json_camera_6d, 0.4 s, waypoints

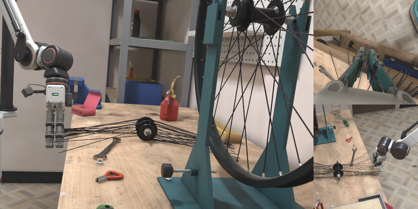R -299 106 971, 3 98 -22, -22 22 95, 13. Camera 275, 10 -98 -15
{"arm": {"position": [-0.299, 0.106, 0.971], "rotation": [-0.975, -0.020, -0.223, -0.221, 0.220, 0.950], "gripper": 0.013}}

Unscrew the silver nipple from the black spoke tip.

{"arm": {"position": [-0.297, 0.107, 0.967], "rotation": [-0.939, 0.007, -0.343, -0.305, -0.474, 0.826], "gripper": 0.013}}
